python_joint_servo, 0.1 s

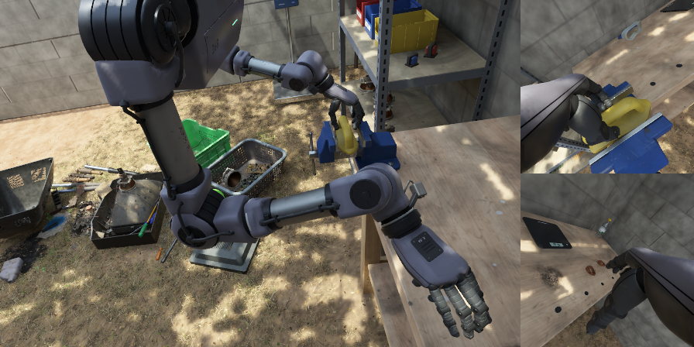R joints -3 3 114 147 73 -135, 480 -282 1083, 18 -18 -97, 69 -68 26, 96, tips 15 -12 123, 26 105 124, 5 106 125, -16 106 122, -40 102 103. L joints -40 27 122 12 -42 28, 281 343 1019, 2 -16 -99, -99 -12 0, 40, tips 15 -19 124, 23 -74 125, 5 -74 125, -13 -73 122, -34 -73 109. Torso joints 720. Base. Camera 343 -656 1673, -28 73 -63, 96 23 -16
right.servo_j([-0.058, 0.053, 1.992, 2.561, 1.275, -2.360])
right.gripper.move(0.096)
right.move_thumb(0.015, -0.012, 0.123)
right.move_index(0.026, 0.105, 0.124)
right.move_middle(0.005, 0.106, 0.125)
right.move_ring(-0.016, 0.106, 0.122)
right.move_little(-0.040, 0.102, 0.103)
left.servo_j([-0.704, 0.463, 2.122, 0.213, -0.725, 0.495])
left.gripper.move(0.040)
left.move_thumb(0.015, -0.019, 0.124)
left.move_index(0.023, -0.074, 0.125)
left.move_middle(0.005, -0.074, 0.125)
left.move_ring(-0.013, -0.073, 0.122)
left.move_little(-0.034, -0.073, 0.109)
torso.move(0.720)
base.move(0.000, 0.000, 0.000)

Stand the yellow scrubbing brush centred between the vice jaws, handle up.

left.servo_j([-0.706, 0.466, 2.125, 0.212, -0.726, 0.499])
left.move_middle(0.005, -0.073, 0.125)
left.move_ring(-0.013, -0.074, 0.122)
left.move_little(-0.033, -0.074, 0.109)
